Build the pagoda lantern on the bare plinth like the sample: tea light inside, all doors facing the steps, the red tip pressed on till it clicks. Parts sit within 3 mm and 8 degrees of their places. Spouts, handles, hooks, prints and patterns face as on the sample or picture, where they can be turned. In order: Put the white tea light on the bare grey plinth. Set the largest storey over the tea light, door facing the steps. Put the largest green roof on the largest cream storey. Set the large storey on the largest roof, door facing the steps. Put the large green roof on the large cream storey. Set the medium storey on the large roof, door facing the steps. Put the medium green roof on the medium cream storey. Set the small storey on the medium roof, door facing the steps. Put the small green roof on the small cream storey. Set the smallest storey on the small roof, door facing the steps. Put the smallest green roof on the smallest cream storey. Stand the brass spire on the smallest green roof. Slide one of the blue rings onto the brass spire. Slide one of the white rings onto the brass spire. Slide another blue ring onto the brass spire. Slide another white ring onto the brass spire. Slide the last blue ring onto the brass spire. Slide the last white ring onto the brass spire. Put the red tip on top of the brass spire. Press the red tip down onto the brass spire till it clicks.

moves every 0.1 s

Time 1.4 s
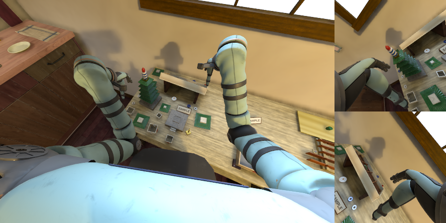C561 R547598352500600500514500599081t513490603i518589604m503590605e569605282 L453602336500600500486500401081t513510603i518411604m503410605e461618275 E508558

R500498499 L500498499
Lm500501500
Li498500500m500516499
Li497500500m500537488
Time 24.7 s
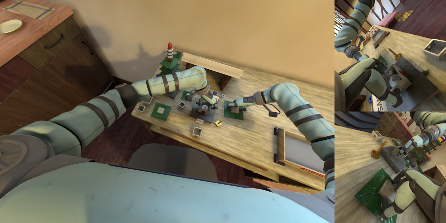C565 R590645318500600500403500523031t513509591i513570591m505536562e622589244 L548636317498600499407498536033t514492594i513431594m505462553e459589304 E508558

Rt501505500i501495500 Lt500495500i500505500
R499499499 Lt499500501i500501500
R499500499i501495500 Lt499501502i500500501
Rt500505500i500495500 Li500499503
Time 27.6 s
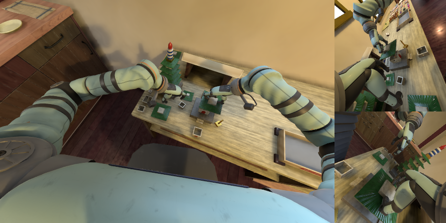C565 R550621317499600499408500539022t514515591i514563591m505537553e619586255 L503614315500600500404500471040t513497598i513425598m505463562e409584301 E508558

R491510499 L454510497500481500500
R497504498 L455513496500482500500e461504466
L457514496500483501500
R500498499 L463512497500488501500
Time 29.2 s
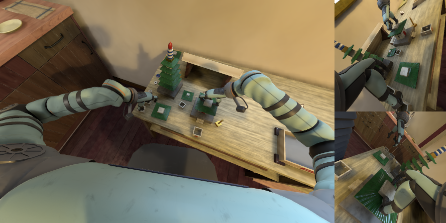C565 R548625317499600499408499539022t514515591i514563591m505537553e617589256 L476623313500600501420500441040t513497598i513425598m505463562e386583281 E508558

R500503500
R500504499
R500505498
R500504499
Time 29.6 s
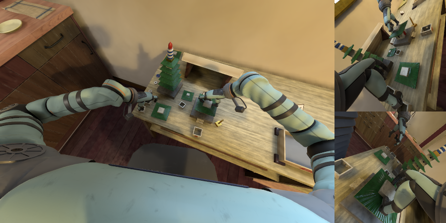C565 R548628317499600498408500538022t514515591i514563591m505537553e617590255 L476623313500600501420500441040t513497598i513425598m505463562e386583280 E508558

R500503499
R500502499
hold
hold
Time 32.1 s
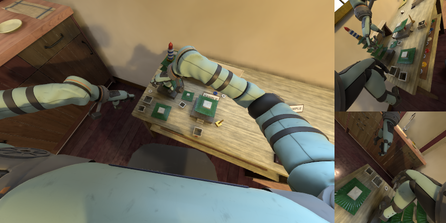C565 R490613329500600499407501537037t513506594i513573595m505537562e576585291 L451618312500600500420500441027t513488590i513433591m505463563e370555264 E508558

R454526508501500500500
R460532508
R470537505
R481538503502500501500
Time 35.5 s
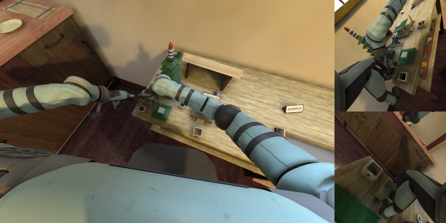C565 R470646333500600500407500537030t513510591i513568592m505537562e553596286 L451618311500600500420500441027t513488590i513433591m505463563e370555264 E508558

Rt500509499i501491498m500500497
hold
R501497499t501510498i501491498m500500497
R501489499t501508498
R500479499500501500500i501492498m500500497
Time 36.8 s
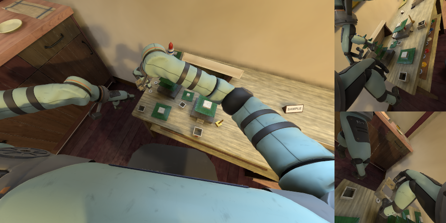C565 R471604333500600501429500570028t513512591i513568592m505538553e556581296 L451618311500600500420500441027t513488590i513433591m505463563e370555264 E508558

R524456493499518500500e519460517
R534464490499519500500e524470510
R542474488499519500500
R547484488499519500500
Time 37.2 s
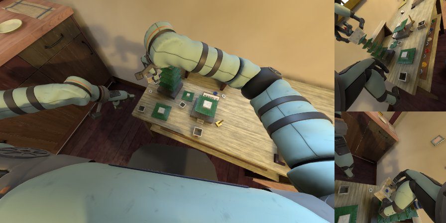C565 R482590330500600501448499585028t513512591i513568592m505538553e567567301 L451618311500600500420500441027t513488590i513433591m505463563e370555264 E508558

R550491491499519499500
R552495496499519499500
R552499502499518499500
R551502508499518499500e535496489
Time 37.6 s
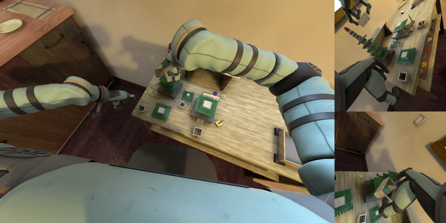C565 R503586328500600501474499597028t513512591i513568592m505538553e584562298 L451618312500600500420500441027t513488590i513433591m505463563e370555264 E508558

R550505513499519500500e532500487
R548507518499519500500e527501487
R546512520500517499500e523505486
R542516518500514499500e520510486
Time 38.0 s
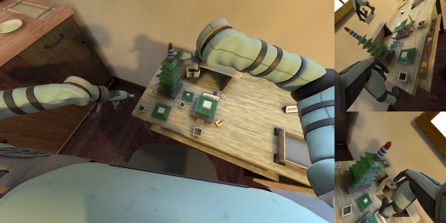C565 R527590336500600500504500600028t513512591i513568592m505538553e596563292 L451618312500600500420500441027t513488590i513433591m505463563e370555264 E508558

R530519512500509499500
R516519507500505500500
R507512502
hold
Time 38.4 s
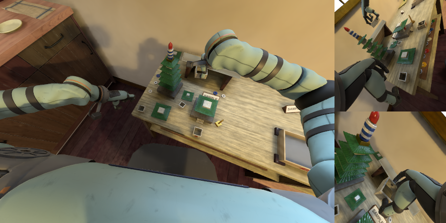C565 R535597340500600500514501599028t513512591i513568592m505538553e601568288 L451618311500600500420500441027t513488590i513433591m505463563e370555264 E508558

hold
R500498499
hold
B499503495
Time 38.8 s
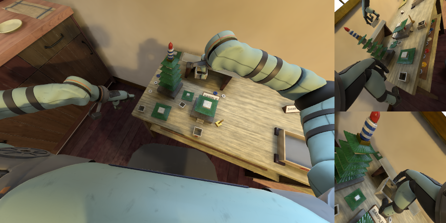C565 R535598340500600500514500599028t513512591i513568592m505538553e601568289 L451618311500600500420500441027t513488590i513433591m505463563e370555264 E508558

B498508486
B496513476
B495518467
B494524458
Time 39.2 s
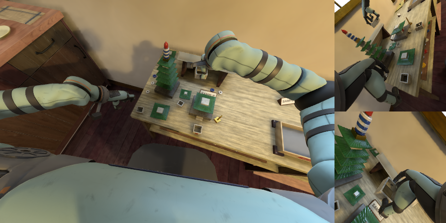C565 R535598340500600500514500599028t513512591i513568592m505538553e600568290 L451618311500600500420500441027t513488590i513433591m505463563e370555262 E508558

B492528449
B491532442
B491536435
B491539430
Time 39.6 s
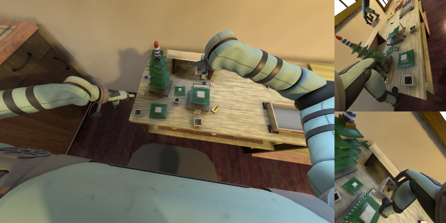C565 R535598340500600500514500599028t513512591i513568592m505538553e600568292 L451618312500600500420500441027t513488590i513433591m505463563e370555261 E508558

B490541426
B490543423
B490544421
B490544420
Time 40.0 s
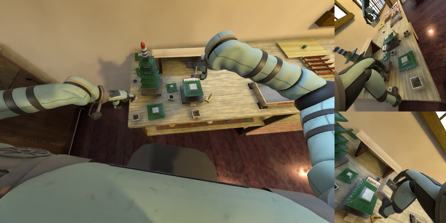C565 R535598340500600500514500599028t513512591i513568592m505538553e601568292 L451618312500600500420500441027t513488590i513433591m505463563e371555261 E508558

B490543421
B490542423
B490541427
B490538432
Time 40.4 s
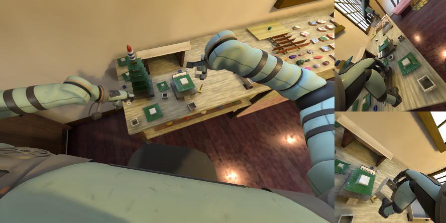C565 R535598340500600500514500599028t513512591i513568592m505538553e601568292 L451618312500600500420500441027t513488590i513433591m505463563e371555261 E508558

B491535437
B492532443
B493527451
B494522460
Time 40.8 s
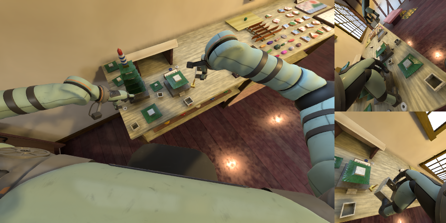C565 R536598340500600500514500599028t513512591i513568592m505538553e602568290 L451618312500600500420500441027t513488590i513433591m505463563e371555263 E508558

B495517468
B497512478
B498507488
hold
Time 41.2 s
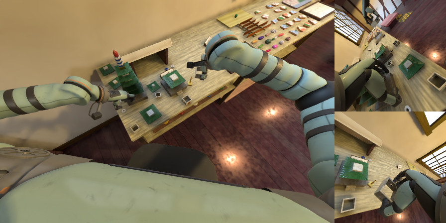C565 R536598340500600500514500599028t513512591i513568592m505538553e601568288 L451618311500600500420500441027t513488590i513433591m505463563e370555264 E508558

hold
hold
hold
hold
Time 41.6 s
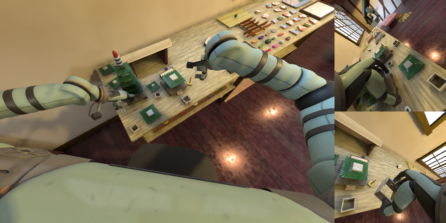C565 R535598340500600500514500599028t513512591i513568592m505538553e600568288 L451618311500600500420500441027t513488590i513433591m505463563e370555264 E508558

E499499
E491486
E477466
E467451
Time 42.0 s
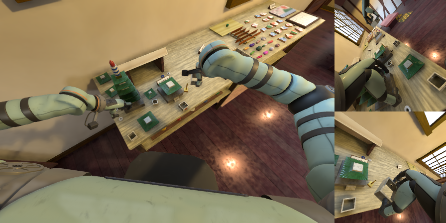C561 R529599341500600500508500600028t513512591i513568592m505538553e597569293 L447619307500600500423500436027t513488590i513433591m505463563e368556256 E505553

E469454
hold
hold
hold
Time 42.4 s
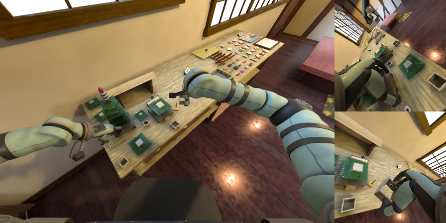C553 R520601341500600500500500600028t513512591i513568592m505538553e592571299 L440621301500600500429500430027t513488590i513433591m505463563e367558243 E500546

hold
hold
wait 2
R498488499500502500500 L511504501
R493478498500505500500 L522511503
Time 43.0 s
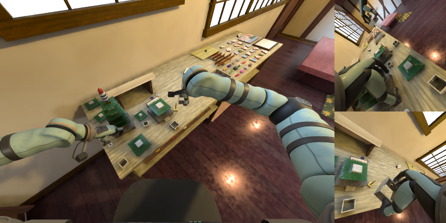C553 R519599341500600500501500600028t513512591i513568592m505538553e591570300 L442622301500600500429500430027t513488590i513433591m505463563e367561244 E500546

R481481497500511500500 L532519505
R470490497500516500500 L540524507
R465501498501518500500 L540525507
R465510501501518500500 L534523505
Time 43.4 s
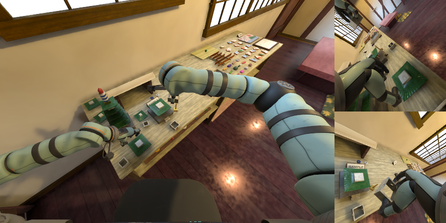C553 R506596341500600500525500597028t513512591i513568592m505538553e577561307 L459634305500600499429499430027t513488590i513433591m505463563e376585253 E500546

R468515507500518500500 L522518502
R472518513500519500500 L511512500
R478521519501519500500e457511499 L504505499
R483523523501519501500
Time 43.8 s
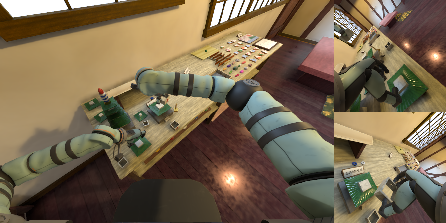C553 R495604346501600500549500587028t513512591i513568592m505538553e556561309 L464639305500600500429500430027t513488590i513433591m505463563e382593255 E500546

R486525525501519501500
R489527524501518501500
R492529518501516500500
R495530513501513500500
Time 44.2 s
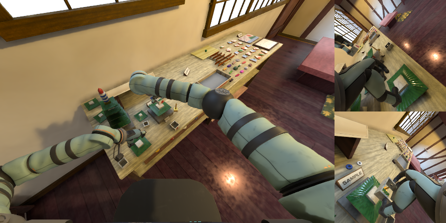C553 R489618357501600499572499569028t513512591i513568592m505538553e539566304 L464639305500600500429500430027t513488590i513433591m505463563e382593255 E500546

R498523507501508501500
R501515502
R502507500
R502502499
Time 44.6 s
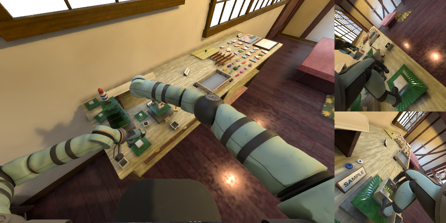C553 R488624359500600500576500566028t513512591i513568592m505538553e532569302 L464639305500600500429500430027t513488590i513433591m505463563e382593255 E500546

R502499498
hold
hold
R501500499
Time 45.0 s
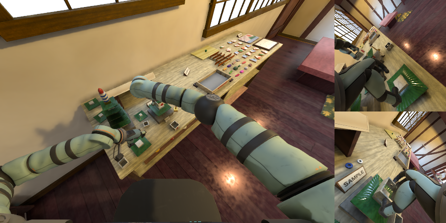C553 R489625359500600500575500566028t513512591i513568592m505538553e533569302 L464639305500600500429500430027t513488590i513433591m505463563e382593255 E500546

R501501499
hold
hold
hold
R502500497 L500506498
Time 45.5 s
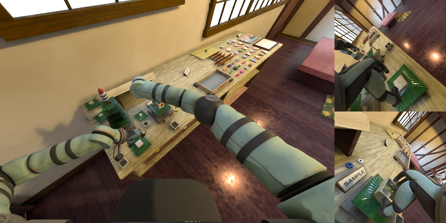C553 R488625359500600500575500566028t513512591i513568592m505538553e532570301 L464639305500600500429500430027t513488590i513433591m505463563e382593255 E500546

R502503496 L499513498501499500500
R502504496500500499500 L500516498
R501504497 L501516498
R501505499 L501512499
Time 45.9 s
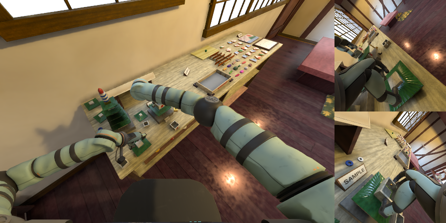C553 R489628358501600500575499566028t513512591i513568592m505538553e532571301 L463646305500600500429500429027t513488590i513433591m505463563e383596252 E500546

R502505499i501492498 L500507499
R502504499 L501503499
R502502499
R501500498
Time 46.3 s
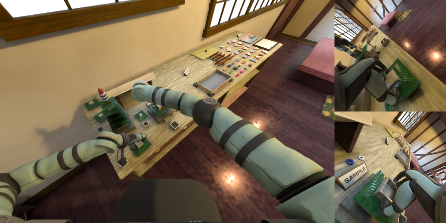C553 R489630358501600500575499566028t513512591i513568591m505538553e532572300 L463648305500600500429500429027t513488590i513433591m505463563e384597251 E500546

R501499498
hold
hold
Rt500503500i500496499 L501499499t501496500i501505500
Rt500500501i500499500
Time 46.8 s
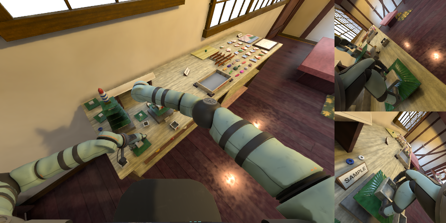C553 R489630358501600500575499566028t513512591i513568591m505538553e531572300 L463648305500600500429500429027t513488590i513434591m505463563e384597251 E500546

Rt499499500i500501500 L501500499t501496500
Rt500499500i500502500 Lt500497500i500505500
Rt500498500i500502501 Lt500501500i500501500
Rt501497502i500503503 Lt500499500i500503499m500500498
Rt500495503i500504504 Lt500497500i501504499m500500497
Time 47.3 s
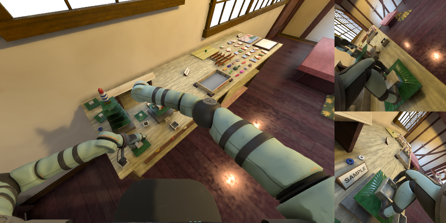C553 R489630358501600500575499566033t513509592i513571593m505538553e531572300 L463648305500600501429501429021t513485590i514439591m505463562e384597251 E500546

Ri500502503m500499503 Lt500495500
Rt500498502m500500505 Lt500495499i501506499m500500497
Ri500499500m500500505 Lt501494499m500500497
Rm500500505 Li501506499
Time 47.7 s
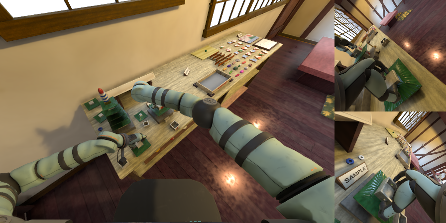C553 R489630358501600500575499566037t513505594i513573595m505537556e531572300 L463649305500600500429500429018t513483590i514441591m505463559e384597251 E500546

Rm500499504 Lt501494499m500500497
Rm500499504
Lm500500497
hold
